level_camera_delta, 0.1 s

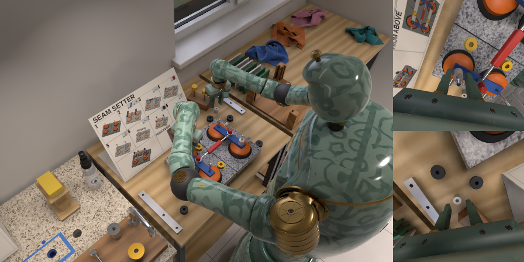R 114 1064 1058, -1 100 0, -86 -1 -51, 35. L -17 1007 748, 1 100 0, 87 -1 -49, 32. Base. Camera 1123, 2 77 64, 100 -2 0

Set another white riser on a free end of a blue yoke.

R504522500 L499467493500501500500 B500500500
